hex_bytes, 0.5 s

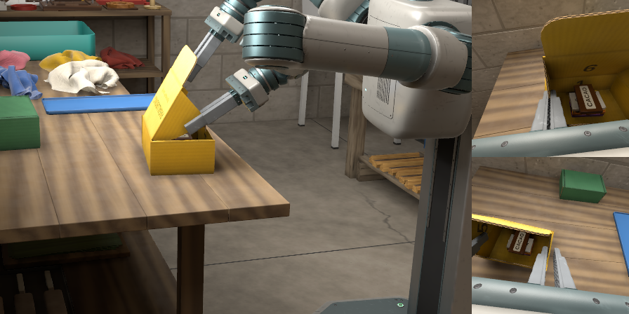R -98 376 1794, -56 82 -12, -26 -4 96, 14. L -79 447 1597, -81 55 -20, -26 -3 97, 2. Base. Camera 549, 1 30 95, 100 -3 0

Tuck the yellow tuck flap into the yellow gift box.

902943714893625406DE0800800800800800800FFF800800800
